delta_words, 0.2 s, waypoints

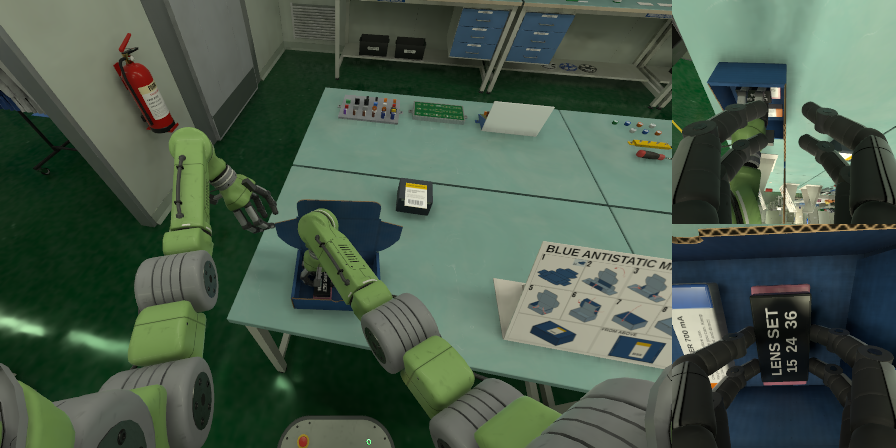R -40 794 415, 0 100 0, -100 0 5, 44, tips 18 -31 146, 18 29 146, -18 30 146, -18 -30 146. L -187 612 496, 47 88 -5, 5 2 100, 32, tips 18 24 147, 18 -24 147, -18 -24 147, -18 23 147. Base. Head 0 52. Camera 1660, 0 79 62, 100 0 0

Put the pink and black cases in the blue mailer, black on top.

R right 1 down 5 near 1 tipaway 0 close 14t500508498i500487497m500488497r500513497 L down 2 ccw 1 close 1t500500500i500500500m500500500r500500500 B500500500 E501500
